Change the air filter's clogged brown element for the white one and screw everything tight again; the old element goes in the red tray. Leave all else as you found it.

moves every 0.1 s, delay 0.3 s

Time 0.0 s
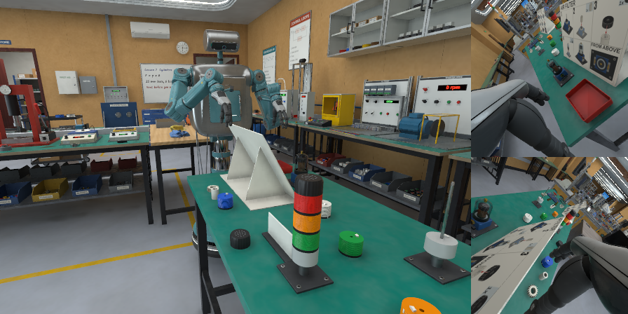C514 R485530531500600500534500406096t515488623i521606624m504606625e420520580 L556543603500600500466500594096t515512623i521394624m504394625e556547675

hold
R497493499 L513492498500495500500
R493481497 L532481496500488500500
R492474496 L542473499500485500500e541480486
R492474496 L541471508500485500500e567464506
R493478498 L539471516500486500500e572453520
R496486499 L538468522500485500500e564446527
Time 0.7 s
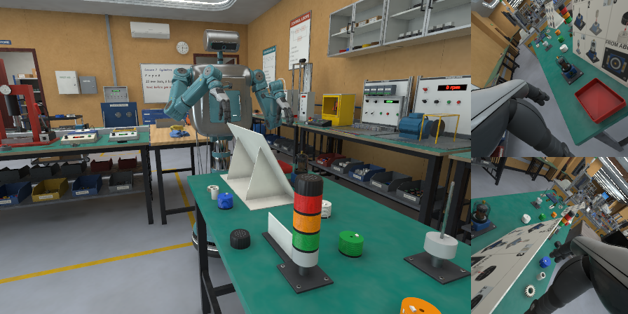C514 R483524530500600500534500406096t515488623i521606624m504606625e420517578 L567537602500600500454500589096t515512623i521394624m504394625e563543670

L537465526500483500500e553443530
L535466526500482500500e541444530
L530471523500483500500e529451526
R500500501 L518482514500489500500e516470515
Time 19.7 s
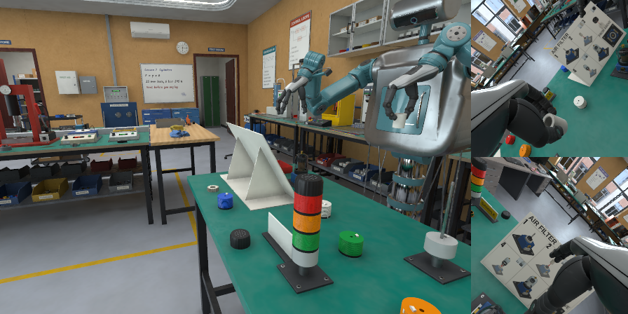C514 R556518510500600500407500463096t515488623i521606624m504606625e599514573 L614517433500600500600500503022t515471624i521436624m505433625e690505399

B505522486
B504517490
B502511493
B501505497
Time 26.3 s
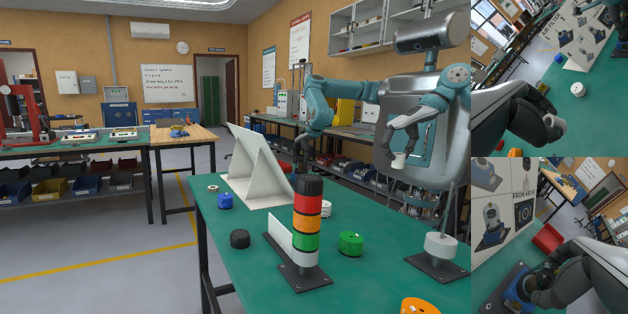C514 R567570516500600500461500592048t519515624i523578625m505578625e589493557 L610543423500600500600500497021t515471624i522437624m503433625e681532381

R499501500500446500500t496543485
R500501500500461500500t499542486i498478495m501480494
R500501501500482500500t500540488i498480496m501481495
Rt500537489i498482496m500482495
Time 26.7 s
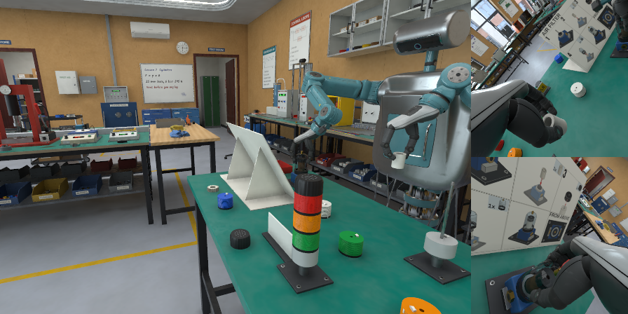C514 R567570516500600500410500545047t517515624i524577625m505578625e590489570 L610543423500600500600500497021t515471624i522437624m503433625e681532381

Rt500534491i498483497m500484496
Rt500531492i498484497
R499501501500493501500t500528494i498486498m500486497
R499501501500472500500t500525495i498488498m500488497
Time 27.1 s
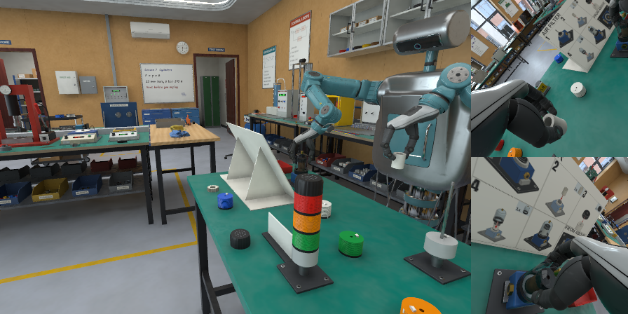C514 R567570516500600500405500530048t515515624i525577625m506578625e590488574 L610543423500600500600500497021t515471624i522437624m503433625e681532381

R500501501500453500500t500523496i498489499m500489498e509506547
R500501502500445500500t500522496i499490499m500490498e513514555
R499501502500444500500t500521497
R499502502500448500500i499490499
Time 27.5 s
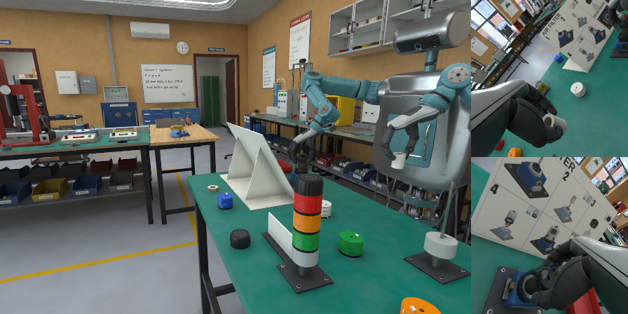C514 R567570516501600500400501495049t514514624i524577625m507578625e592489583 L610543423500600500600500497021t515471624i522437624m503433625e681532381

R500502502500452500500t500520497i498491499m500491498e510486517
R499502502500461500500
R499502501499471500500
R498502501500477500500t500519497
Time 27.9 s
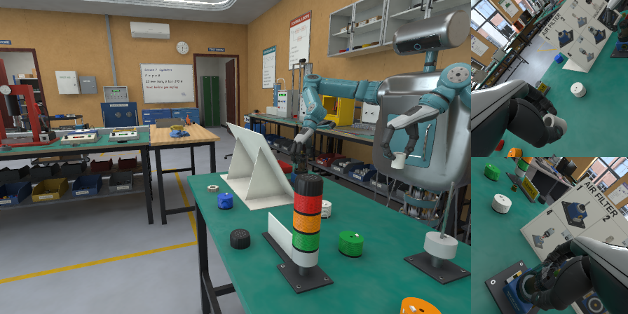C514 R568570516501600501430501428049t515514624i524577626m507578625e598489597 L610543423500600500600500497021t515471624i522437624m503433625e681532381

R498502501500479500500e499496495
R497501501500480501500
R498502501500478500500e499532513
R498502500500471500500e498542512
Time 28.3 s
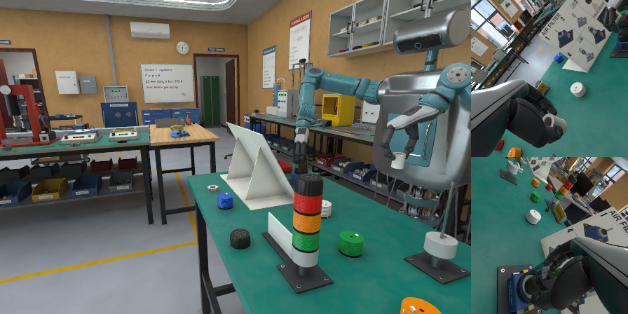C514 R568570516500600500461500408049t516514624i524577626m507578625e598483595 L610543423500600500600500497021t515471624i522437624m503433625e681532381

R498501501500466500500e496545504
R498501501500461500500
R498502501500454500500
R498502501499447500500
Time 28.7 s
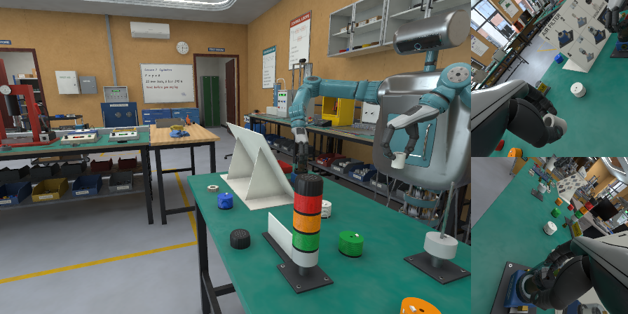C514 R568570516500600501499501400049t517514624i524577626m507578625e598497598 L610543423500600500600500497021t515471624i522437624m503433625e681532381

R498501500499443500500
R498501500500442500500e486507445 Lt500491498i499504499m501506498
R498501500500442500500
R498501499500443500500e494499443
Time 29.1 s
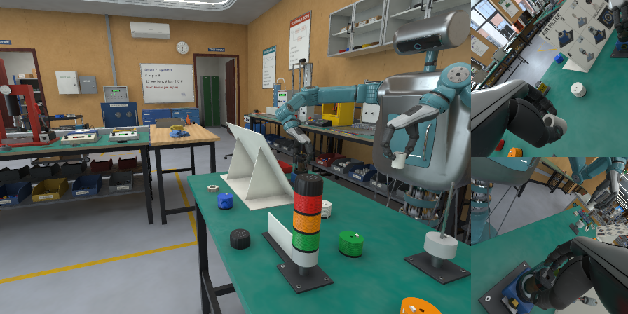C514 R568570516500600500565500424049t517514624i524578626m507578625e592506586 L610543423500600500600500497021t515471624i522437624m503433625e681532381

R499502499500443501500
R499501499501442501500t498513498i499493499m500493499e501495452
R499501499501442500500t499504500i500498500m500498500
R499501499501453500500t500499500i500501500m500501500
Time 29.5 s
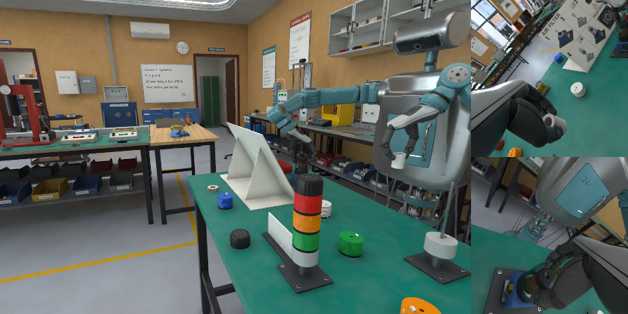C514 R568570517500600499600500496049t517514624i524578626m507579625e588506564 L610543423500600500600500497021t515471624i521437624m504433625e680532381

R499501499500494500500t500498500i500501500m500501500
R499501499500534501500t500498500i500502500m500502500e498502515
R499501500500554500500t500497500i500502500m500502500
R500500500500558500500t500494500i499506500m500505500e498501542
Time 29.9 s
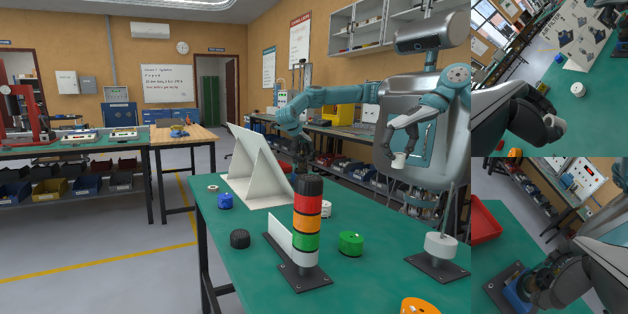C514 R567570516500600500588500547053t517513624i525580626m507581625e588505554 L610543423500600500600500497021t515471624i521437624m504433625e681532381

R500500500499559500500t499494500i499507500m500506500
R500499501499560500500t499496500i499505500m500504500e504496557
R500499501499560500500i500501500
R500498500499559500500t499500500
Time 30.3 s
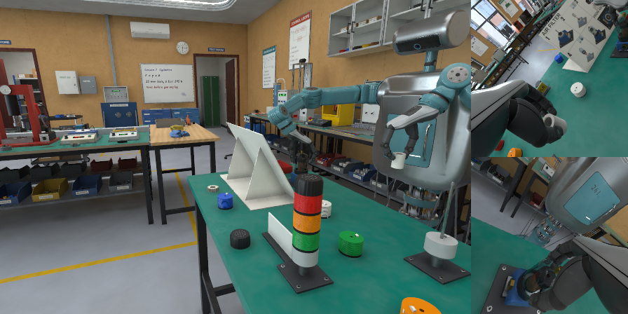C514 R567571516499600501595501469063t517508624i524586626m507586626e588506570 L610543423500600500600500497021t515471624i521437624m504433625e681532381

R501499500499557500500e516488550
R501499500499555500500
R501499500498546500500
R501499500498535500500e509481516
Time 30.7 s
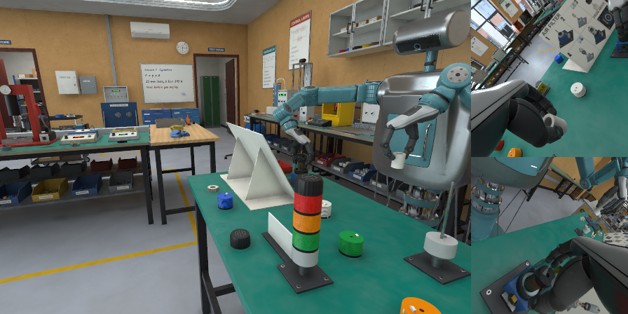C514 R567571516500600502539502408066t516507624i524587626m507587626e594503592 L610543423500600500600500497021t515471624i521437624m504433625e681532381

R500499500499530500500
R500499500500529500500e504482504
R502500500500529500500e503494504
R501500500500529500500
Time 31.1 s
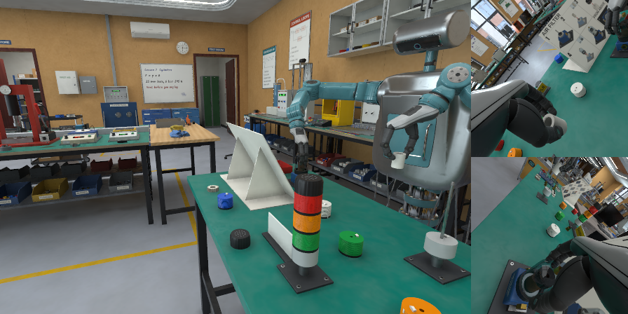C514 R567570517500600500483500401065t515507624i524587626m507587626e598494600 L610543423500600500600500497021t515471624i521437624m504433625e681532381

R500499499499529500500
R499500499500530500500
R499500500500537500500
R499500500500546500500
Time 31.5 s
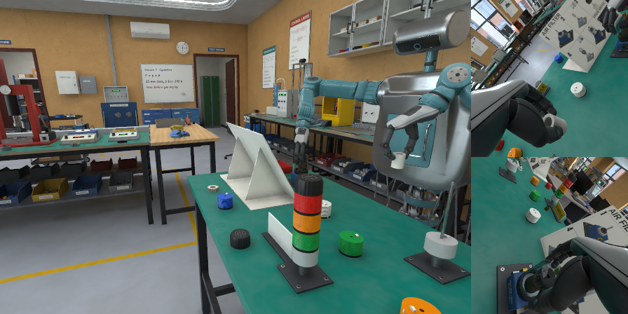C514 R568570516500600500445500417065t515507624i524587626m507587626e599493601 L610543423500600500600500497021t515471624i521437624m504433625e681532381

R499499500500553501500
R500500499500556501500e483507459
R500500499500558501500
R500500500500559500500e486506447
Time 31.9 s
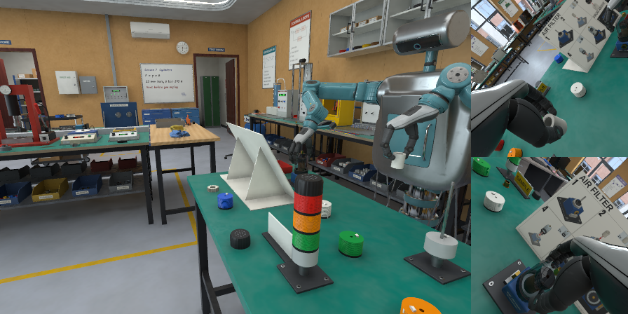C514 R567570517501600500406501465065t515507624i524587626m507587626e596499595 L610543423500600500600500497021t515471624i521437624m504433625e681532381

R500501500501559500500
R500500500501559500500i500501500m500499500e494506450
R502501500501559499500t500506500i500496500m500494500e497492450
R502500500501559499500t500512500i500490500m500488500e501480452
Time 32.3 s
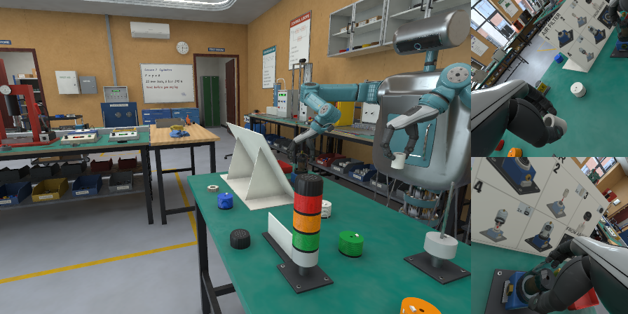C514 R567570516500600499411500546065t515507624i524587626m507587626e589502575 L610543423500600500600500497021t515471624i521437624m504433625e681532381

R501499499501545500500m500488500e503482465
R500498499500522500500t500504500i500490500m500495500
Ri500501500m500497499
Rt501509499i499498499m499494498
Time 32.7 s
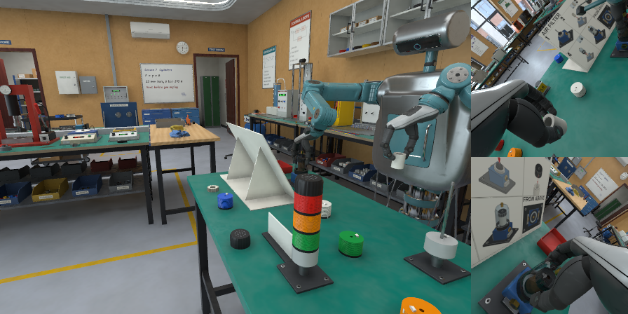C514 R567570516500600500470500595051t515513625i524580626m507580626e588497558 L610543423500600500600500497021t515471624i521437624m504433625e681532381

Rt502517498i499496499m499492498
R500500500500494500500t502517498i499494499m499491498
R500500500500474500500t502518497i499492499m500488497
R499499500500454500500i499491499e500484522
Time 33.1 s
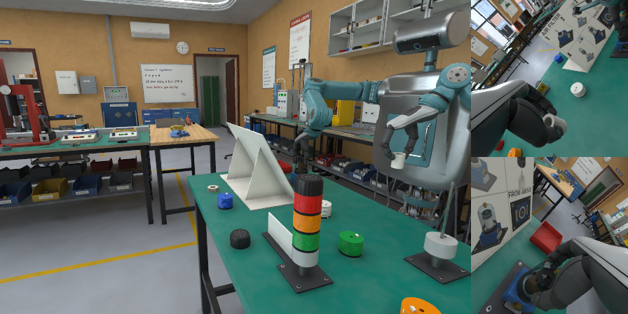C514 R567570516500600500475500597050t515514625i524579625m506579626e588497557 L610543423500600500600500497021t515471624i521437624m504433625e681532381

R499499500500443500500
R499499500500441500500t500518497i500492499
R500499500500442500500e505488545
R500499500500442500500
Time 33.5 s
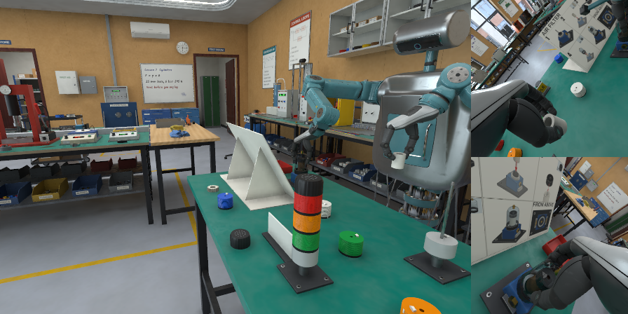C514 R567570516500600500427500568049t516514624i523578625m506578625e589492565 L610543423500600500600500497021t515471624i521437624m504433625e681532381

R500500500500441500500e512500556
R500500500500442500500 Le500500500
R500500501499444500500
R499500501499447499500e513491529
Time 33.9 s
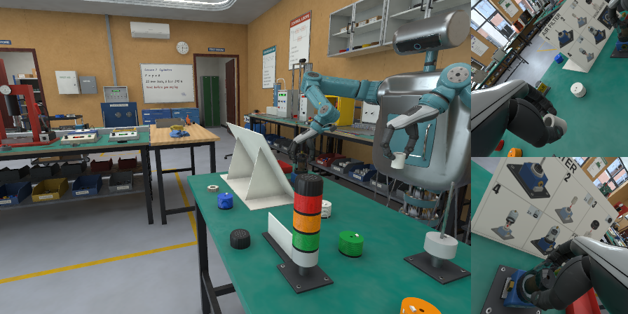C514 R567570516500600501401500490049t516513624i524578625m506578625e593489585 L610543423500600500600500497021t515471624i521437624m504433625e681532381

R499500501499458499500
R499500501499472500500
R499500500500479500500
R499500500500481499500
